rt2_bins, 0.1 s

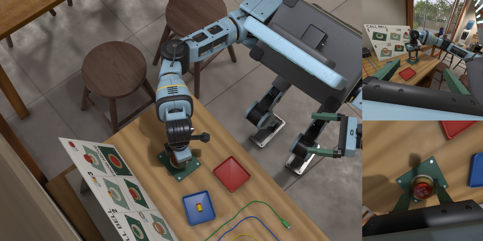R 643 -146 839, 0 0 -100, 48 87 0, 56. L 395 165 1054, 45 -87 -20, -89 -44 -10, 110. Base. Camera 1127 283 2481, -32 -28 -90, -64 77 -1

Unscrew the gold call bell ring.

0 128 128 128 128 128 168 146 128 128 128 128 128 128 0 128 128 128
